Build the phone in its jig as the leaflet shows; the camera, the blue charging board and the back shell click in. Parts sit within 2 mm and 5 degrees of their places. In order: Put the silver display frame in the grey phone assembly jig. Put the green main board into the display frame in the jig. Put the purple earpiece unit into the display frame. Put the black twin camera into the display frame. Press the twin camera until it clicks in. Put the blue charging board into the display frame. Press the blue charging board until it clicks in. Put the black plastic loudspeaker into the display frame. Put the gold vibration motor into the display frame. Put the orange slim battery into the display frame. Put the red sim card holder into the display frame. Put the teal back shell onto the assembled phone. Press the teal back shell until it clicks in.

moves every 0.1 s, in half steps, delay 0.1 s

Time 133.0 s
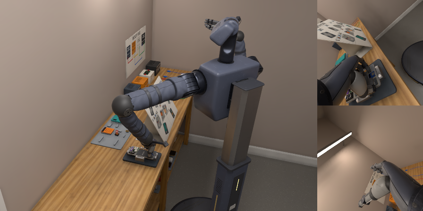C530 R589624738401489509510495599096t515488623i521606624m504606625r487607622l472604602e654709695 L508773585494600505475503403012t517472607i518435608m506456572r490458562l478461556e477659524

hold
Lr500500502l500500502
hold
L502494500
L502488500
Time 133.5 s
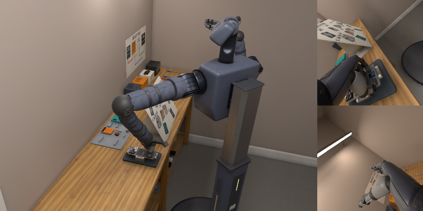C530 R589624738401489509510495599096t515488623i521606624m504606625r487607622l472604602e654709695 L508773585494600505475503403011t517472607i518435608m506456574r490460566l479461559e478659524

L500490498500504500500
L500496498498508500500
L500500500498508500500
hold
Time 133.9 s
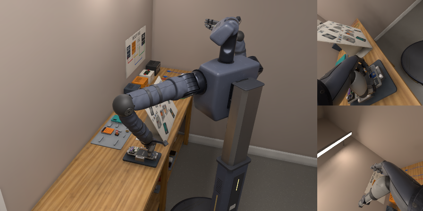C530 R590624738401489509510495599096t515488623i521606624m504606625r487607622l472604602e654709695 L508771585494600504472502404011t517472607i518435608m506456574r490460566l479461559e478658523

hold
Lt500496499i500504500
Lt500495499i500505500
hold
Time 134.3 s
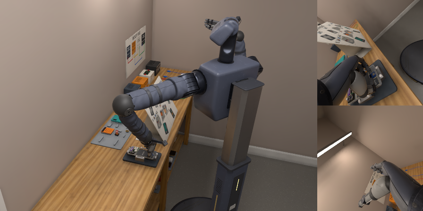C530 R589624738401489509510495599096t515488623i521606624m504606625r487607622l472604602e654709695 L508771585494600504471502404009t517470606i518436608m506456574r490460566l479461559e478658523

Li501505500
Li501505500
Lt501499500i501505500
Lt500498501i500505500
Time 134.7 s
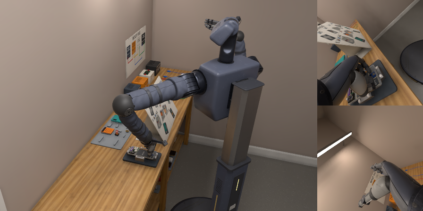C530 R589624738401489509510495599096t515488623i521606624m504606625r487607622l472604602e654709695 L508771585494600504471502404002t517467606i519442608m506456574r490460566l479461559e478658523

Lt500497501i500505500
Lt500496500i500505500
Lt500496500
Lt500497500
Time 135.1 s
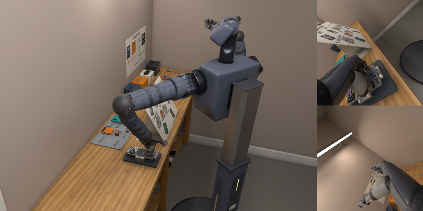C530 R589624738401489509510495599096t515488623i521606624m504606625r487607622l472604602e654709695 L508771585494600504471502404000t517463607i519448608m506456574r490460566l479461559e478658523

L500504500t500496500
L500506500t500495499
L502506500t500499499i500502499
L500506500t501498498i501504498m500500498r500500497l500499498
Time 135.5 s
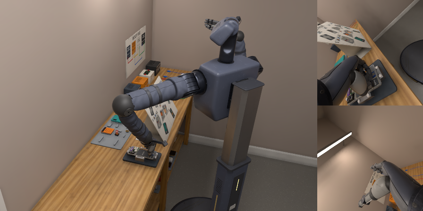C530 R589624738401489509510495599096t515488623i521606624m504606625r487607622l472604602e654709695 L508772585494600504471502404000t517460607i519448608m506456574r490460566l479461559e478658523

L500510500i501503498m500500497l501500498
L501516498m500500497r500500497l501500497
L501520496t502486492i503512492m500500497r500499498l500499498
L501524496500500498500t504475483i505521483m500500497r500500497l500499498
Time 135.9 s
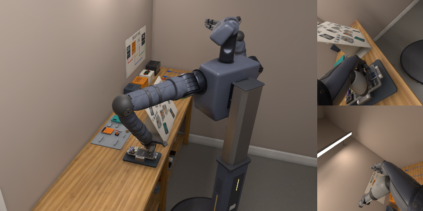C530 R590624738401489509510495599096t515488623i521606624m504606625r487607622l472604602e654709695 L508773586494600505471503404000t518460605i520450606m506456571r490460563l479461557e477659524

L501530496t506470475i507526476m500500497l500500498
L501536494t506470476i507526477m500500497r500500497l501499498
L501542494t506470477m500500497r500500497l501499498
L503544495t506471479i507527480m500500497l500499498
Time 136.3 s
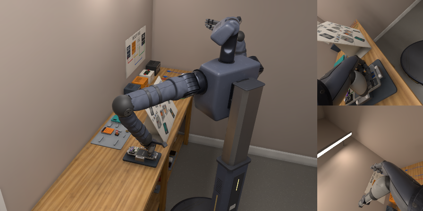C530 R590624737401489509510495599096t515488623i521606624m504606625r487607622l472604602e654709695 L508774586494600505471504404000t518459602i520448603m506456567r490460560l479460554e477660525

L503544497t505472481i506528481m500500497r500499497l500500498
Li506529482m500500497l500500498
R493502504 L497502503500500500500m500499498l500499498
Lr499499499
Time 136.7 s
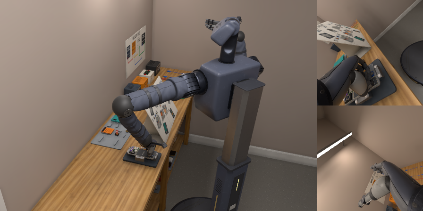C530 R590625737401489509510495599096t515488623i521606624m504606625r487607622l472604602e654709694 L508774585495600505471504404000t518458602i520447603m507456564r491459557l479459552e477659524

Lt506473477i507529477m500499499
Lt506473474i507529474r499499499
Lr500499499
L500506498
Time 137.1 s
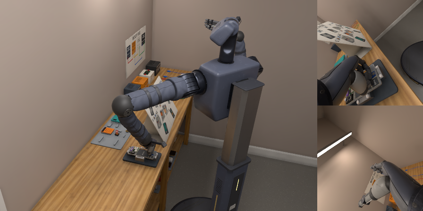C530 R590624738401489509510495599096t515488623i521606624m504606625r487607622l472604602e654709695 L507773586495600506471504404000t517457605i519447607m507455563r490458556l478458551e477660524

hold
L499502496t506475474i507528474
hold
L500498498t506475475
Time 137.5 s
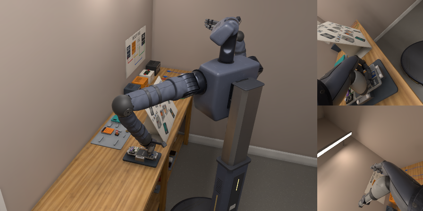C530 R589625738401489509510495599096t515488623i521606624m504606625r487607622l472604602e654709695 L507773586495600506471504404000t517456605i519447607m507455563r490457556l478458551e477659524

L500480498t504481483i505522483m500501503r500501502l500501501
L494462501502498501500t502495494i502507495m500502507r500502506l501502505
L475458508509488504500t500506500i499496500m500501507r500503507l500501506
L456464515516478506500t500505501i499496501m500500506r500501507l501502507
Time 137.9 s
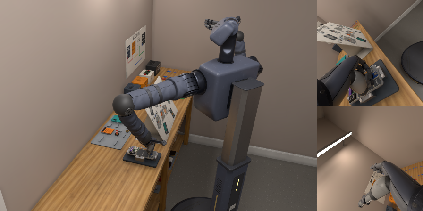C530 R589625738401489509510495599096t515488623i521606624m504606625r487607622l472604602e654709695 L506768586494600507473505404000t518458605i522449606m507457567r490459559l479460553e480654520

L445472521520472505500t500512502i496488502m500500506
L441480527519470504500t499515503i497485501r500499503
L440484533516468498500r500500502l500500501
L440484541513466495500t499507501i498493500
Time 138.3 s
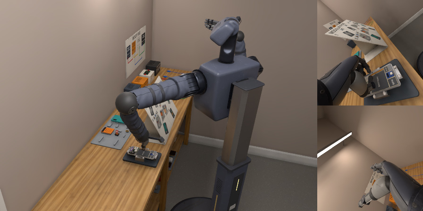C530 R589625738401489509510495599096t515488623i521606624m504606625r487607622l472604602e654709695 L494762591488598518493517402010t517471607i518435608m507457574r490460565l479461559e482653518

L441486547510464491500t500502499
L444490550508466490500
L443496555505466486500
L442502557504466485500
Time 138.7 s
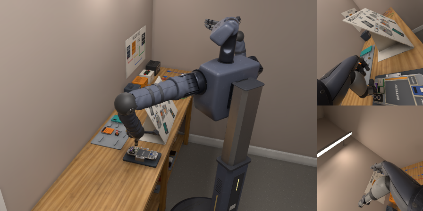C530 R589625738401489509510495599096t515488623i521606624m504606625r487607622l472604602e654709695 L482759602490597522519524405016t517475607i517431608m506457574r490460566l479461559e479656521

L440508560504468483500
L438516560504468483500
L440522558506468482500
L442526557506468484500
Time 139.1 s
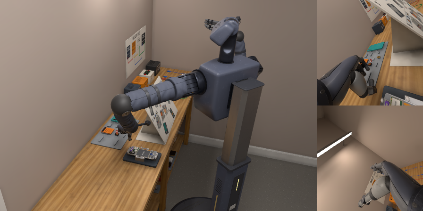C530 R589625738401489509510495599096t515488623i521606624m504606625r487607622l472604602e654709695 L469762615498597524545522413016t517475607i517431608m506457574r490460566l479461559e474662530

L443528555504468485500e473530560
L449528551503466485500
L454524548500466490500
L465524541498464490500
